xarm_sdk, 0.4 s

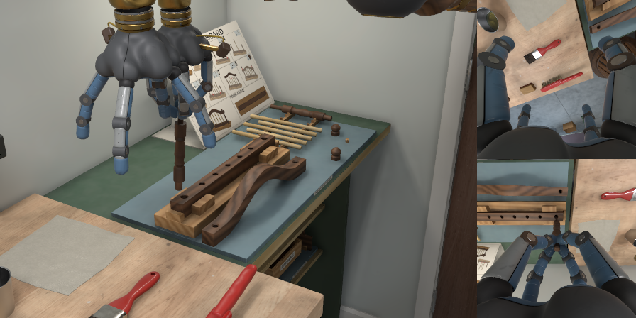R 761 124 291, 0 0 -100, 91 42 0, 5, tips 0 -11 177, 12 0 177, 0 13 176, -12 0 176. L 746 382 350, 0 0 -100, 0 -100 0, 195, tips 0 110 179, 110 0 179, 0 -110 179, -110 0 179. Base. Camera 399 1294 777, 18 -88 -44, -98 -20 -1
right.set_servo_cartesian([760.7, 123.8, 290.7, 179.9, 0.2, 114.6])
right.set_gripper_position(22)
right.move_thumb(0.0, -11.4, 176.6)
right.move_index(12.5, -0.4, 176.7)
right.move_middle(-0.2, 13.3, 176.1)
right.move_ring(-12.1, -0.4, 176.2)
left.set_servo_cartesian([746.2, 382.1, 349.8, 179.9, 0.1, 0.0])
left.set_gripper_position(850)
left.move_thumb(0.0, 109.7, 178.8)
left.move_index(109.8, 0.0, 178.8)
left.move_middle(0.0, -109.8, 178.8)
left.move_ring(-109.8, 0.0, 178.8)
base.move(0.0, 0.0, 0.0)

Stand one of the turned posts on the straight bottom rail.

right.set_servo_cartesian([759.2, 123.1, 288.5, 179.9, 0.2, 114.6])
right.set_gripper_position(0)
right.move_thumb(0.0, 9.9, 161.7)
right.move_index(-20.1, 0.5, 151.6)
right.move_middle(-0.2, -17.6, 153.0)
right.move_ring(19.7, -0.4, 152.1)
left.set_servo_cartesian([746.0, 382.1, 349.9, 180.0, 0.2, 0.0])
base.move(0.0, 0.1, 0.0)
